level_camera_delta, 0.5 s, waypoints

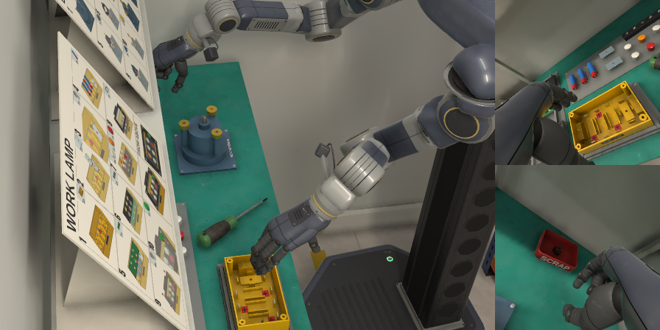R -156 1255 1524, -10 99 -1, -99 -10 -9, 14, tips 15 26 124, 15 67 125, 7 44 74, -10 41 66, -22 39 59. L 109 1207 986, 0 100 0, 96 0 27, 96, tips 15 12 123, 21 -106 124, 4 -106 125, -13 -107 122, -28 -104 102. Base. Camera 2146, 2 70 71, 100 -3 0

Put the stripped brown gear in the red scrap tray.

R592448542501486490499t500500500i500500500m500500499r500500499l500500500 L500500500500500500500 B500500500
